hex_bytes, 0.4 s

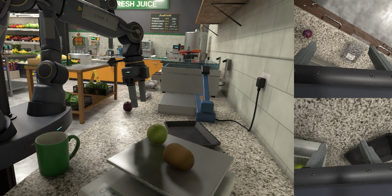R -20 184 632, 16 98 -6, 34 0 94, 70. L -213 9 1145, 0 100 0, -21 0 98, 110. Camera 341, 1 26 96, 100 -4 0

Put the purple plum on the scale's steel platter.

AD1BBE86080D71A8045CD800800800800800800000
